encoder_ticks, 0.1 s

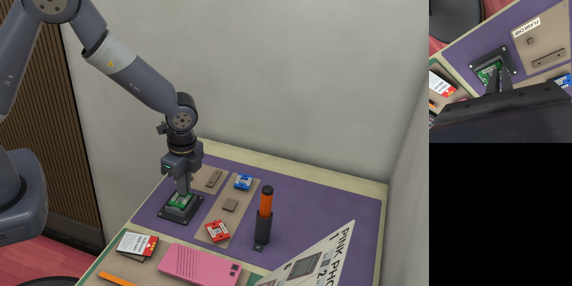R joints 14 46 90 0 44 43, 499 -109 44, 0 -1 -100, 83 56 0, 7. Torso joints 524. Base. Camera 267 -829 714, 33 75 -57, 92 -39 1
2205,2567,3077,2043,2546,2535,7,524,0,0,2048

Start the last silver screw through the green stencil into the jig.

2205,2568,3076,2039,2543,2856,7,524,0,0,2048
